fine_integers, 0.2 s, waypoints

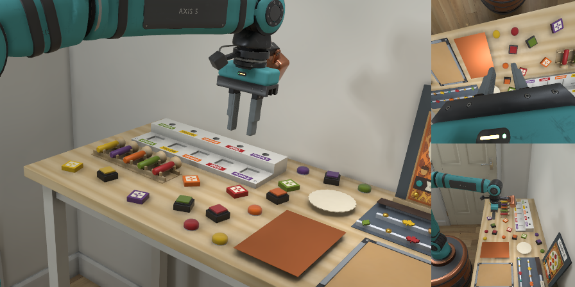R 594 -124 1019, -10 0 -100, 1 100 0, 34. Base. Camera -275 -630 1380, 78 51 -37, 56 -83 5
59449,-12389,101856,-198,-30433,6,3408,0,0,0

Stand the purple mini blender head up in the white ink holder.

61414,-4700,100228,-318,-29766,-48,3408,-3,0,2
